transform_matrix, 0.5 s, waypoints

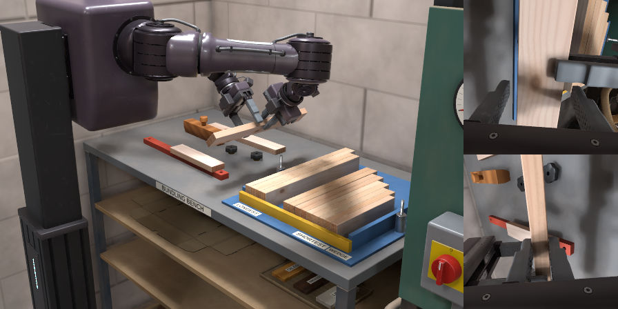R 532 -5 173, -6 70 -71, 6 -71 -71, 19. L 496 13 161, 6 -71 -70, 6 -70 71, 72. Base. Camera -490 -1245 685, 55 76 -36, 81 -59 -1
right matrix: 0.997 0.057 -0.059 0.532 0.082 -0.706 0.704 -0.005 -0.002 -0.706 -0.708 0.173; gripper: 0.019
left matrix: 0.997 0.056 0.056 0.496 0.079 -0.701 -0.708 0.013 -0.001 0.711 -0.704 0.161; gripper: 0.072
base: 0.000 0.000 0.000

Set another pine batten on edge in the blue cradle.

right matrix: 0.993 0.092 -0.070 0.545 0.116 -0.778 0.618 -0.021 0.002 -0.622 -0.783 0.168; gripper: 0.013
left matrix: 0.974 0.168 0.153 0.510 0.227 -0.730 -0.644 0.065 0.003 0.662 -0.750 0.191
